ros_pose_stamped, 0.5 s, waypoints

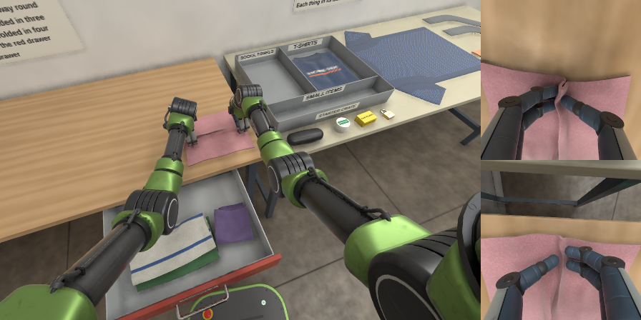R 783 -127 815, 0 0 -100, -95 -32 0, 8, tips 0 -11 139, 12 14 142, -12 14 142. L 750 83 815, 0 -1 -100, 98 19 0, 4, tips 0 8 139, 12 -13 142, -12 -12 142. Base. Head -10 55. Camera 106 -13 1552, 56 -10 -82, -17 -99 0
right_pose: {position: {x: 0.7835, y: -0.1268, z: 0.8148}, orientation: {x: 0.813, y: -0.582, z: -0.001, w: 0.001}}
right_gripper: {position: 0.0081}
right_thumb: {thumb_x: 0.0000, thumb_y: -0.0110, thumb_z: 0.1394}
right_index: {index_x: 0.0115, index_y: 0.0142, index_z: 0.1422}
right_middle: {middle_x: -0.0115, middle_y: 0.0143, middle_z: 0.1424}
left_pose: {position: {x: 0.7501, y: 0.0835, z: 0.8148}, orientation: {x: 0.637, y: 0.771, z: -0.002, w: 0.002}}
left_gripper: {position: 0.0039}
left_thumb: {thumb_x: 0.0000, thumb_y: 0.0084, thumb_z: 0.1386}
left_index: {index_x: 0.0115, index_y: -0.0128, index_z: 0.1423}
left_middle: {middle_x: -0.0115, middle_y: -0.0123, middle_z: 0.1423}
base: {forward: 0.0000, left: 0.0000, turn_left: 0.000}
head: {pan: -0.173, tilt: 0.959}

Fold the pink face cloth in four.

right_pose: {position: {x: 0.7837, y: -0.1268, z: 0.8118}, orientation: {x: 0.813, y: -0.582, z: 0.000, w: 0.000}}
right_gripper: {position: 0.0134}
right_thumb: {thumb_x: 0.0000, thumb_y: -0.0154, thumb_z: 0.1434}
right_index: {index_x: 0.0115, index_y: 0.0149, index_z: 0.1450}
right_middle: {middle_x: -0.0115, middle_y: 0.0149, middle_z: 0.1457}
left_pose: {position: {x: 0.7503, y: 0.0834, z: 0.8121}, orientation: {x: 0.637, y: 0.771, z: -0.002, w: 0.002}}
left_gripper: {position: 0.0124}
left_thumb: {thumb_x: 0.0000, thumb_y: 0.0151, thumb_z: 0.1441}
left_index: {index_x: 0.0115, index_y: -0.0141, index_z: 0.1453}
left_middle: {middle_x: -0.0115, middle_y: -0.0146, middle_z: 0.1456}
base: {forward: 0.0001, left: 0.0000, turn_left: 0.000}
head: {pan: -0.172, tilt: 0.961}
